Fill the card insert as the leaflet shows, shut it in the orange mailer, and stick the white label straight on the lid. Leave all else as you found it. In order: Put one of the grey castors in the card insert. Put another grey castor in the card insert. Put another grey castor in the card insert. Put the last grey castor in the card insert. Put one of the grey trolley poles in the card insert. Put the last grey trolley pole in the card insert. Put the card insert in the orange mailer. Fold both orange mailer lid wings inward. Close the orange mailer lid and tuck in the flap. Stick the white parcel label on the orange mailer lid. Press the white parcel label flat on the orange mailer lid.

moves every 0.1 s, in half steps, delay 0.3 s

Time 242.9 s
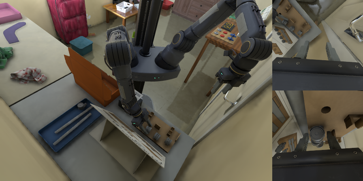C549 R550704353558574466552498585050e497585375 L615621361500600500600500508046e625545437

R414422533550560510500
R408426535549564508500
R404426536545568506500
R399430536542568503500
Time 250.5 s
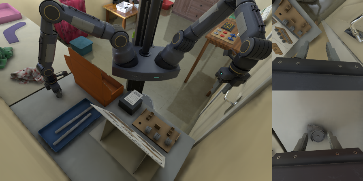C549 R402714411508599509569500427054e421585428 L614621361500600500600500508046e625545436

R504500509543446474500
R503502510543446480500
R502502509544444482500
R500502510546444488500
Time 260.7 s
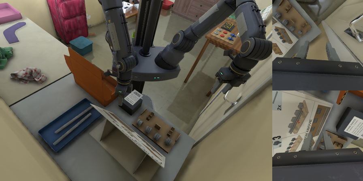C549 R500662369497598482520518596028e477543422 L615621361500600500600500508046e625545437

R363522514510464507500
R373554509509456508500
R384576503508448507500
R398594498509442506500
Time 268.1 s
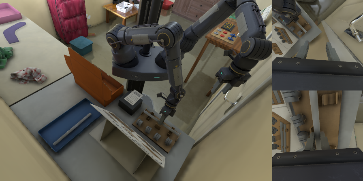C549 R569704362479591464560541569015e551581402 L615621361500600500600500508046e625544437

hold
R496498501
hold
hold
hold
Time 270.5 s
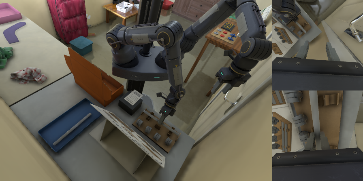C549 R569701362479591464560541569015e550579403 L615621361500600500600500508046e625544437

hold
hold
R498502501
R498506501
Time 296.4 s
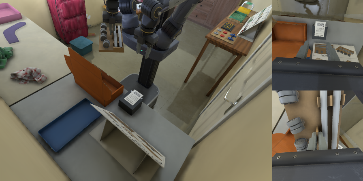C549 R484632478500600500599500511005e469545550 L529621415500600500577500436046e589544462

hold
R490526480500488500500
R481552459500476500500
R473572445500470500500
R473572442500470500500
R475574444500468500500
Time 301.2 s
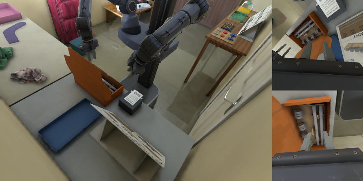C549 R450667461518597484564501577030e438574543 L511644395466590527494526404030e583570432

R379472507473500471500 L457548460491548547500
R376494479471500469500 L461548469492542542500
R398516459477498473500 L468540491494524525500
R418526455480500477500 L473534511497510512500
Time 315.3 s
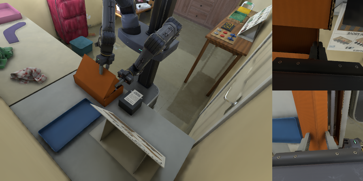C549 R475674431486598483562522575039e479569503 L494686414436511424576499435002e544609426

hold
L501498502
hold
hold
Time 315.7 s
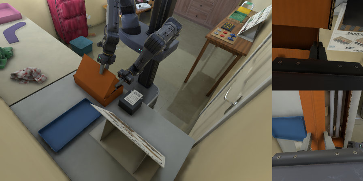C549 R474674430478594474560534572032e485566503 L494686414436512424576499435002e544609426

L501498502500500500518
hold
hold
hold
hold
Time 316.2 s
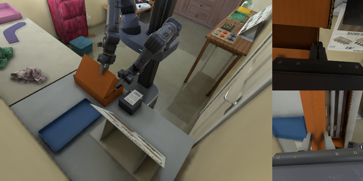C549 R474674430478594474560534572031e485566503 L494686414435512425576499435009e544609426

hold
L511498514
L530494535
L546490550
L555488556
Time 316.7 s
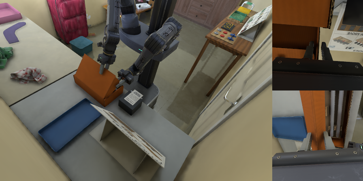C549 R474674430478594474560534572031e485566503 L494686414436512424576499435020e544609426

R504506505497500502500 L566490533
R507512510492500506500 L578494490
R512520516487500513500 L586484457496500495500
R517530519480500520500 L585464453492502483500
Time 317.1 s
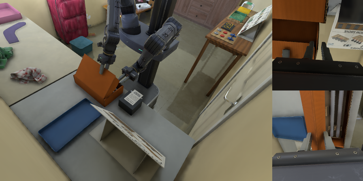C549 R474674430478594474560534572031e485566503 L503684424435513425576499435020e545611426

R515526519481500517500e627506478 L561460468491502479500
R510514513e595510486 L532474486
R501502504497500502496e547508492
R500500503500500500509e531506494
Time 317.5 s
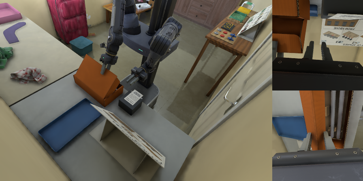C549 R477679433469588464556548568032e505565501 L520679417436515425575492434020e554601424

R500500503500500500490e528508494
Re526510495
Re525510496
hold
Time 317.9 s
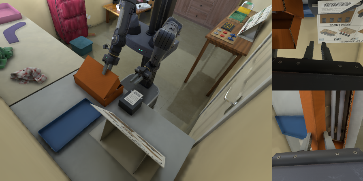C549 R477679433468586461555550566032e513566500 L522678416436516425575488434020e554600424

R501502504503500500506e519508495
R506510508498500504500e540518492 L507486502496504488500
R511524514487500513500 L523464500485510464500
R515536519477500520500 L536456500476514443500
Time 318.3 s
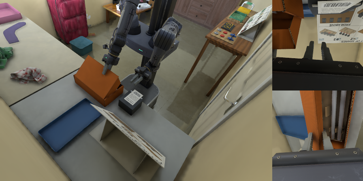C549 R477679433468586461555551566025e518567500 L522678416436516425575488434020e554600424

R515538519476500521500 L537474502475518434500
R511536514477500520500 L532498503473522432500
R510536513479500519500 L521510501479520446500
R507528510482500516500e578586506 L510508503488512471500
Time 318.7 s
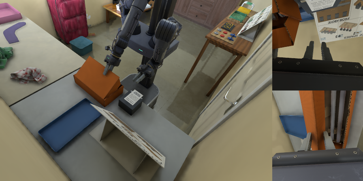C549 R479684435460578452550563560034e538578498 L527672416437526427563462432020e553583431

R503514508e532544503
hold
hold
L500498503
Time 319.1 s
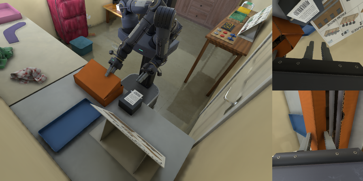C549 R480690437452566442542575550034e553593500 L531673416439538431539438432020e550578435

hold
R501502504502500499513
R504504509511498491500
R508508514522498483522
R508506514526500478500
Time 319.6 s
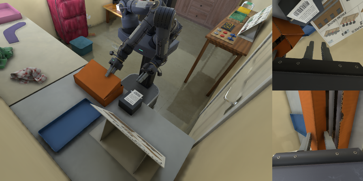C549 R481690437452565442542576550034e553594500 L531673416439538431539438432020e549578435

R510502513527500477527
R509500511527500477500
R509498511528500474500 L501500502499500498500
R509498511528500474500 L504508502493508485500
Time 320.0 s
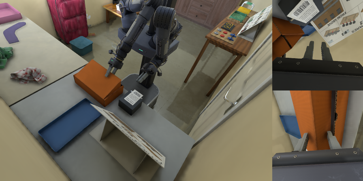C549 R482692440461580454551560562064e537580497 L531673416439538431539438432020e549578435

R507496510529500473500 L507518502487518467500
R506500508531500474500 L509526506484528452500
R506508508531500474500 L512532506479532443500
R506516511529500475500 L515534503478532441500
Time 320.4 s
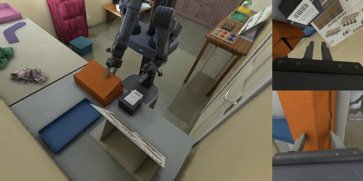C549 R484691441476593472559537572064e514570497 L532675416439542433528432432020e547578437

R504522509526500475500 L515532503479530443500
R504524509523500480500 L514528502481528449500
R505526506518500484500 L511526501484522457500
R504524505510500490500 L508532501489514473500
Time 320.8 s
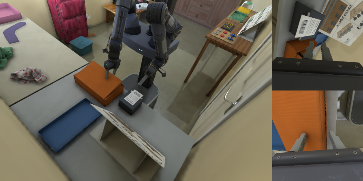C549 R485693443492599492563511577064e497573495 L535682417445557439483421441020e538577444

R504522505 L505538504495506486500
R502518503 L502528503
R502516503 L501510502500500500500
R502512503 L501500502
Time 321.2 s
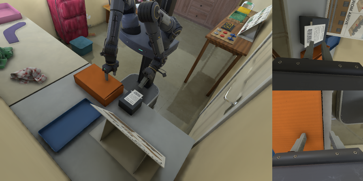C549 R485697443500600500563500577064e492578493 L536689417451564441459423450020e530582447

R502508503
R501506502
L500498503
hold
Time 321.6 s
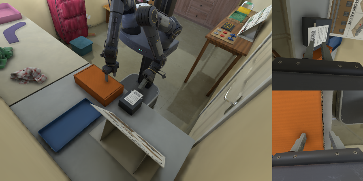C549 R485699443500600500563500577064e492579492 L536690417451564441459423450020e530583446

hold
R492470516 L501516502
R480442533 L501532502
R459440562 L500540503
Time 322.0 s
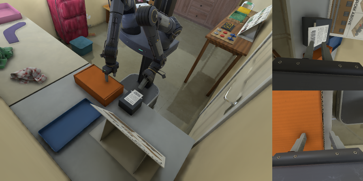C549 R485699443500600500563500577064e492579492 L536690417451564441459423450020e530583446

R442464589 L498536501
R432476605 L496526498
R430476606e455456557 L495516496
R432476602 L492506493
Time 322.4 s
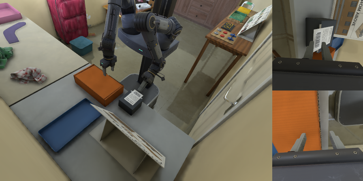C549 R477690454500600500563500577064e486568501 L536698417451564441459423450020e528592443

R432476605 L487500487
R432478605 L485494484
R430476606 L486492485
R434476601 L489486489
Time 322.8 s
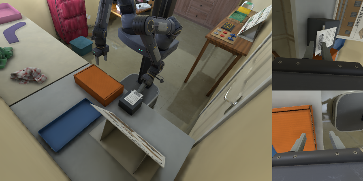C549 R463685475500600500563500577064e476559513 L534700415451564441459423450020e527593443

R437478596 L495484494500500500480
R446482581 L500486500
R461486560
R478492534
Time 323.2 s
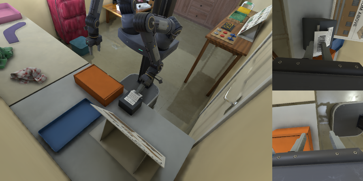C549 R448681495500600500563500577064e467553529 L532698412451564441459423450020e528590444

R494496512
hold
hold
hold
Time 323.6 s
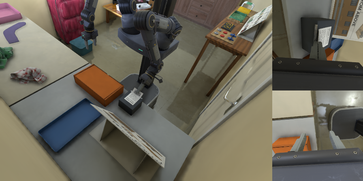C549 R442679503500600500563500577064e464552536 L532697412451564441459423450000e528589445

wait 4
R503500500
hold
hold
hold
L501474502497500502500
L502446503494500505500e507462520
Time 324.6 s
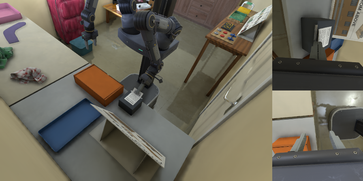C549 R442679503500600500563500577064e464552535 L532697412451564441459423450000e528589445

R501498502 L504418509484500515500
L499408516473500523500
L469422526471500525500
L432444539477500520500
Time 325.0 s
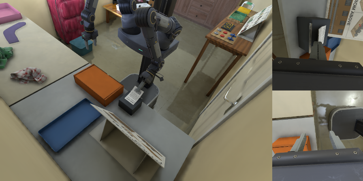C549 R442679503500600500563500577064e464552536 L533688413448559438463419455000e529583447

L402470547487500513500
L392488553492500506500
L389496552495500504500
L384498553497500502500
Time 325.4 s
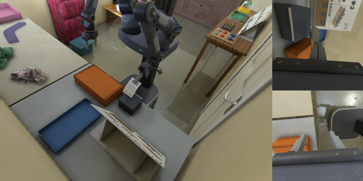C549 R442679503500600500563500577064e464552536 L520676420442541430474409468000e525580455

L386498552497500502500
L389496552497500502500
L389496552498500504500e481496560
L392496550498500504500e483502551
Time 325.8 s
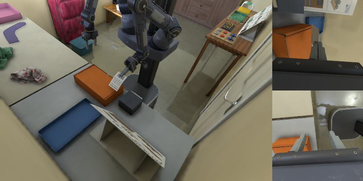C549 R442679503500600500563500577064e464552536 L497675429441538428476407471000e517576471

L407498543497500502500e484508542
L427498536
L460498520498502501500
L488498507
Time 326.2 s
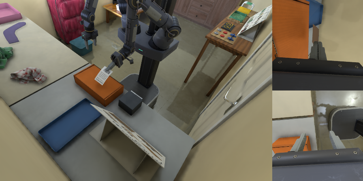C549 R442679503500600500563500577064e464552535 L474675439441535427478406473000e513576482

hold
hold
hold
hold
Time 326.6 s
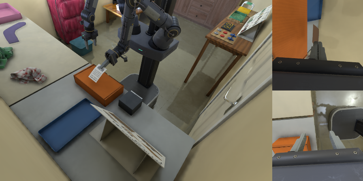C549 R442679503500600500563500577064e464552535 L469675441440534428478406474000e512577485

L503498498
hold
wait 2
L500522497
L499544496
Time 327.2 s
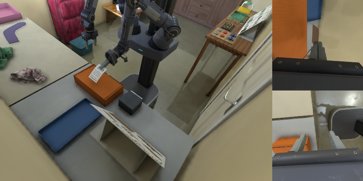C549 R442679503500600500563500577064e464552536 L469675441440534428478406474000e512577485

L500550497
L504542502
L508538507
L509538508
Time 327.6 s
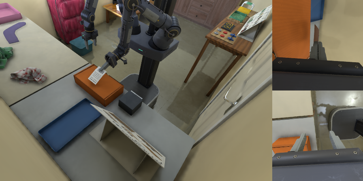C549 R442679503500600500563500577064e464552535 L468682440440534428478406474000e509584484

L508534507
L506528505
L506524505
L505522504500500500512
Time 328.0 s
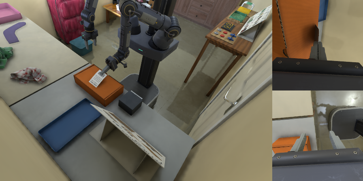C549 R442679503500600500563500577064e464552536 L469690441440534428478406474000e505592484

L504514502
hold
hold
hold
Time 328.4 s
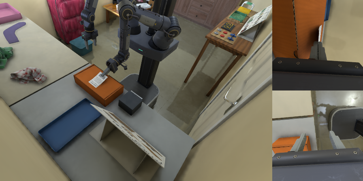C549 R442679503500600500563500577064e464552536 L470695442440534428478406474000e504596485

hold
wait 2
L517494519
L531484534
L531462534504500499500e513458507
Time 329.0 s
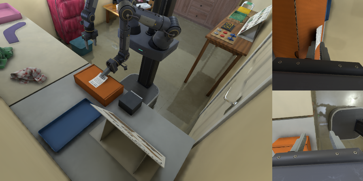C549 R442679503500600500563500577064e464552536 L470695442440534428478406474012e504596485

L518448517512498496500e529428488
L496466495536498488500e553404444
L477494477558500481500e573400411
L470510465566500475500e582418400
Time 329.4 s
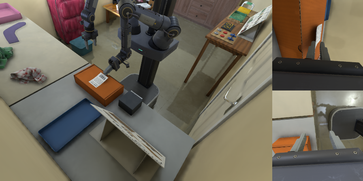C549 R442679503500600500563500577064e464552536 L474690448440536428478407472012e506588486

L470512465565502470500e572442417
L471508469557504469500
L474508472545506470500
L472506476539508472500
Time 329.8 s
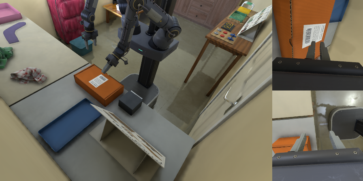C549 R442679503500600500563500577064e464552536 L470689443448568448466428439012e522572469

L470504477537510469500e444540578
L472502473531512459500e444564548
L481504469527512449500e451580505
L490504470519510453500e461582482
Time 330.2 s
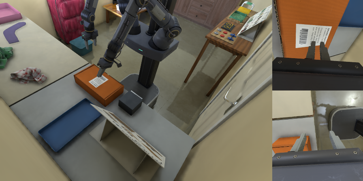C549 R442679503500600500563500577064e464552536 L464691436462589476452459422012e516573479

L495502476514510462500
L497500490506506478500
hold
hold
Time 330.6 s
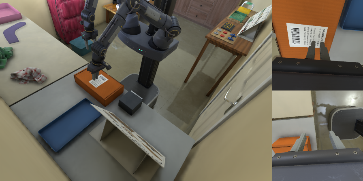C549 R442679503500600500563500577064e464552535 L459691430491600495438491422012e508588478

hold
hold
hold
L501500502
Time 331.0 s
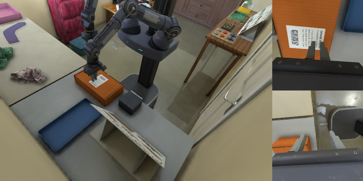C549 R442679503500600500563500577064e464552536 L459691429498600497437496423012e507590478

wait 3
L503518498
L501536494
L502540496
L502530499
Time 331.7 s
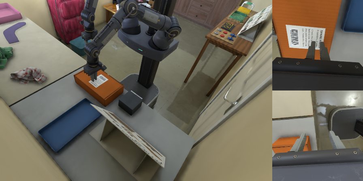C549 R442679503500600500563500577064e464552536 L459692429498600497437496423012e507590478

L503516500
L503504500
L508492507
L515482513
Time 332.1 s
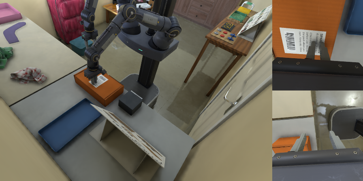C549 R442679503500600500563500577064e464552536 L459699428498600497436496423012e506595475

L526484528
L536496538
L528510534e499488521
L516518518e494506509
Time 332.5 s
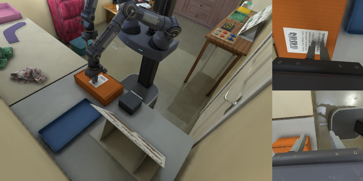C549 R442679503500600500563500577064e464552535 L460697430497600497436496423012e507593477

L506516505e496512501
L506504501e499504498
L510492507502500499500
L517482515
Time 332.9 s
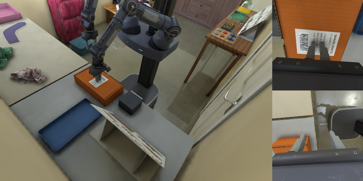C549 R442679503500600500563500577064e464552536 L465699435497600497436496423012e507589481

L526484528
L535498539
L529512531
L515518516
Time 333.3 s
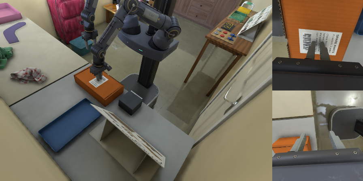C549 R442679503500600500563500577064e464552536 L467697439498600497436497423012e508585483

L506514505
L504504502
L504490502
L504472502500500500540
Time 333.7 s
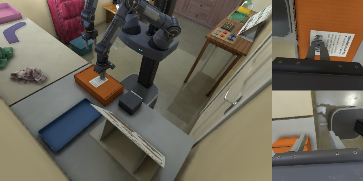C549 R442679503500600500563500577064e464552536 L471699443498600497436496423012e509584485

L508440504500500500540e516462518
L517414509500500500540e528442527
L525396516500500500540e540428532
L530394520500500500540e548426534
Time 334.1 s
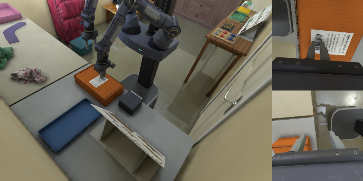C549 R442679503500600500563500577064e464552536 L471694443498600497436497423019e510580486

L527410519500500500540e545440529
L522430516500500500538e535456523
L513462507
L507486502
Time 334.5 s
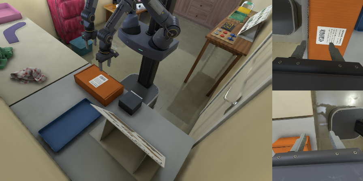C549 R442679503500600500563500577064e464552536 L476673447497600497436496423076e519565493

hold
hold
hold
hold
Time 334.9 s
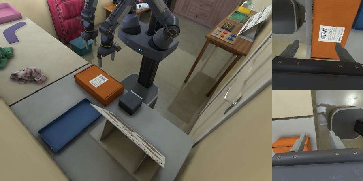C549 R442679503500600500563500577064e464552535 L478669448498600497436496423100e522562495

hold
hold
hold
hold
